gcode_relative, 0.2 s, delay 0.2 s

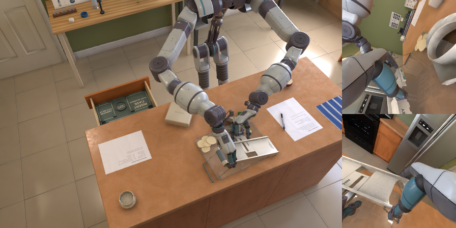R 855 -470 326, -1 0 -100, 100 -5 -1, 115, tips 22 -12 152, 30 128 154, 6 120 155. L 780 -317 272, 63 -28 -72, 5 95 -32, 60, tips 21 -3 154, 21 -113 155, 8 -54 93. Base. Camera 1434 -999 1681, -56 23 -79, 43 90 -5

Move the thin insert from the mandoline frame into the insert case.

T1 G91 G1 X0.0 Y0.0 Z0.0 A0.0 B0.0 C0.0 S100.8
T2 G91 G1 X0.0 Y0.0 Z0.0 A0.0 B0.0 C0.0 S48.9
T2 M100 (thumb) 0.1 -1.9 0.0
T2 M100 (index) 0.0 2.9 0.0
